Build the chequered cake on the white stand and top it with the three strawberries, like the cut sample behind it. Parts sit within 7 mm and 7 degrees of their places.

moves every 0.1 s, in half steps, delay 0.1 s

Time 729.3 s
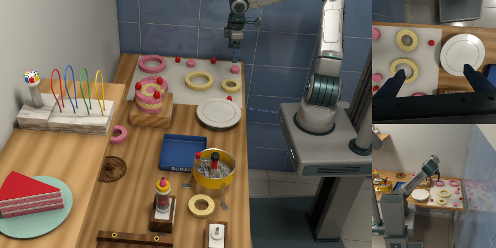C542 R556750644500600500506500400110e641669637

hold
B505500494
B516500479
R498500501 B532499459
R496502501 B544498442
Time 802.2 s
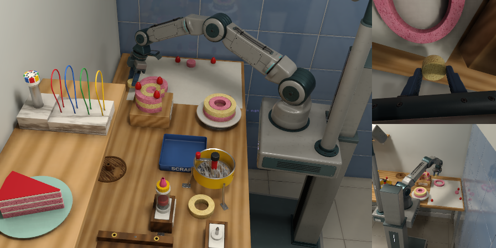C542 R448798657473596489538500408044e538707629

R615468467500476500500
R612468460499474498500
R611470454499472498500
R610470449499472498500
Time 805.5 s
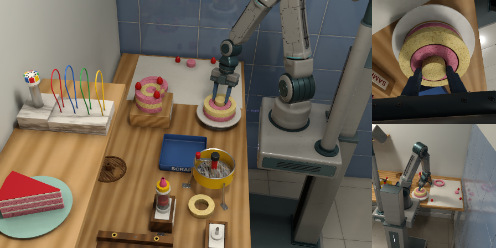C542 R544788613487596474590500457044e594656616

R500510500
R500506500
R500502500500500500508
hold
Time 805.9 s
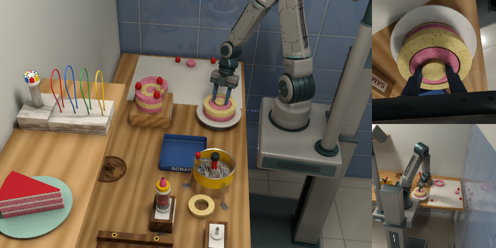C542 R544790613487596474590500457044e593657618

hold
hold
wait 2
R497484502500504500500
R487468509502508499515
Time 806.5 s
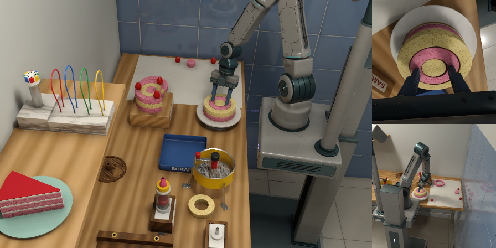C542 R544790613487596474590500457052e593657618

R459462529505516497500
R429470552507526496500
R410488567507534496500
R405502570508538495500
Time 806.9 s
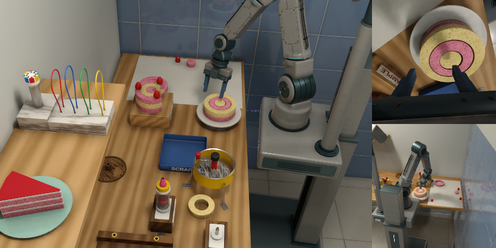C542 R534783620486597479584500445067e592655614

R407512566509538492500
R410514564509538492500
R416516562509540492500
R421516562509540492500
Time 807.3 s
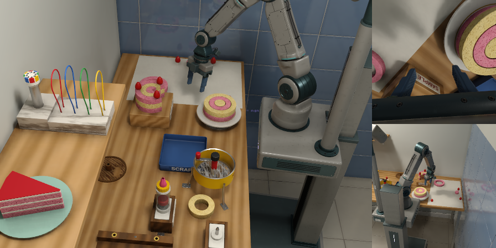C542 R516786634487598488566500425067e579661618

R421516559506540491500
R420514557506540491500
R421514559506540491500
R420514560506540491500
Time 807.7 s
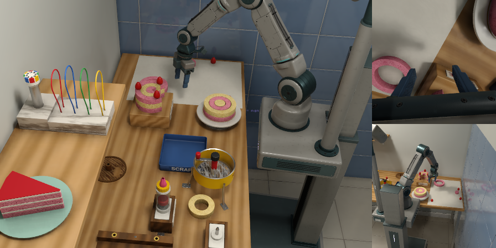C542 R500789646491600495543499410067e565669619

R418516561505540489500
R416520562504540488500
R414530562502538489500
R415540560502538492500
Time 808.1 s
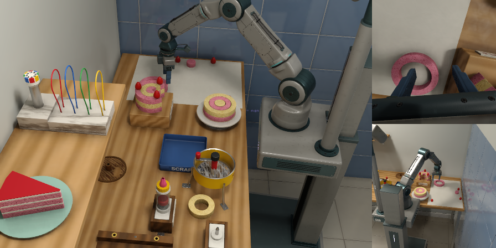C542 R484792658499600499516500401067e550682620

R429558552502532492500
R447568540501526494500
R469562523501516497500
R486542512502508499500
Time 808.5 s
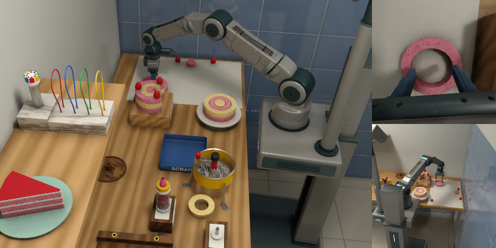C542 R471804667505600499495500400067e536705625

R497520502
hold
hold
R501498502
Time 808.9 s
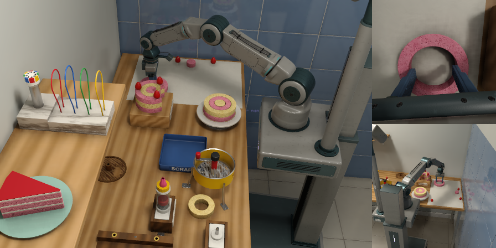C542 R470808668505600500493500400067e534711626

hold
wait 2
R498502501
R495508503
R496512505
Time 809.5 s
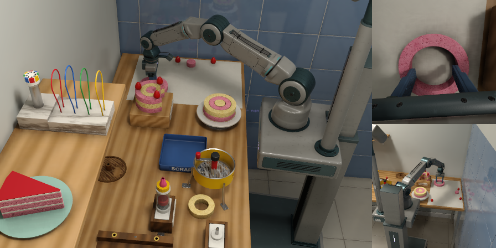C542 R470808668505600500493500400067e534711626

R499512503
R502512499
R502512499
R500512500
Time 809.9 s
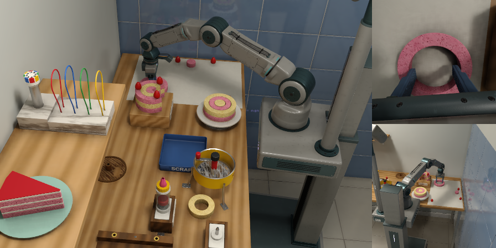C542 R469811669505600500493500400067e533713626

R500512500
R500512500
hold
R500504500500500500509
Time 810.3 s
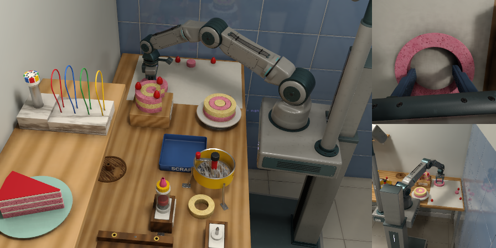C542 R469813669505600500493500400067e533715626

hold
hold
hold
R502484499
R503462498
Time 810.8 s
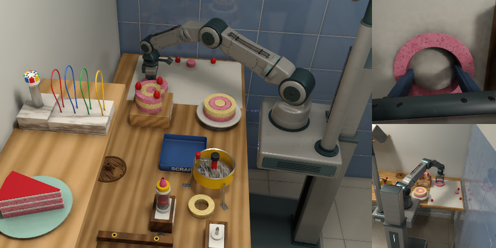C542 R469813669505600500493500400075e533715626

R513428494
R527408490
R550402481
R573416473
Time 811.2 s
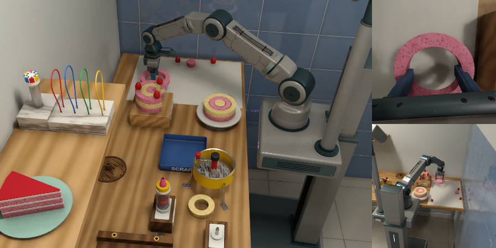C542 R473799667505600500493501400075e536705625

R592438466
R602458459
R609474455
R609482450
